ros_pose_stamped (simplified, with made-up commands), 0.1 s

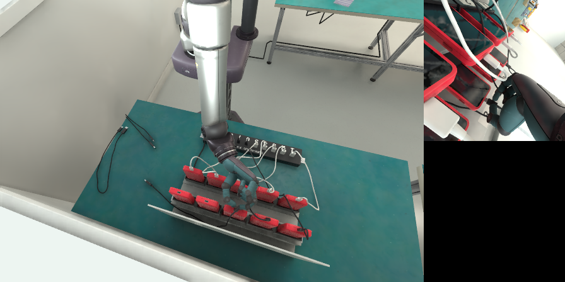R 600 273 210, 100 5 -9, -6 99 -15, 2, tips 17 33 108, 18 55 110, 7 45 62, -10 44 56, -22 41 51. Base. Camera 678 256 754, -42 -18 -89, -28 96 -6
pose: {position: {x: 0.5998, y: 0.2728, z: 0.2101}, orientation: {x: -0.072, y: 0.733, z: -0.035, w: 0.675}}
gripper: {position: 0.0023}
thumb: {thumb_x: 0.0171, thumb_y: 0.0331, thumb_z: 0.1079}
index: {index_x: 0.0184, index_y: 0.0554, index_z: 0.1096}
middle: {middle_x: 0.0066, middle_y: 0.0455, middle_z: 0.0622}
ring: {ring_x: -0.0098, ring_y: 0.0435, ring_z: 0.0556}
little: {little_x: -0.0218, little_y: 0.0415, little_z: 0.0509}
base: {forward: 0.0000, left: 0.0000, turn_left: 0.000}

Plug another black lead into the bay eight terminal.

pose: {position: {x: 0.5981, y: 0.2714, z: 0.2102}, orientation: {x: -0.079, y: 0.730, z: -0.047, w: 0.678}}
gripper: {position: 0.0000}
thumb: {thumb_x: 0.0202, thumb_y: 0.0526, thumb_z: 0.0964}
index: {index_x: 0.0228, index_y: 0.0379, index_z: 0.0975}
middle: {middle_x: 0.0067, middle_y: 0.0455, middle_z: 0.0621}
ring: {ring_x: -0.0099, ring_y: 0.0437, ring_z: 0.0553}
little: {little_x: -0.0214, little_y: 0.0415, little_z: 0.0509}
base: {forward: 0.0000, left: 0.0001, turn_left: 0.000}
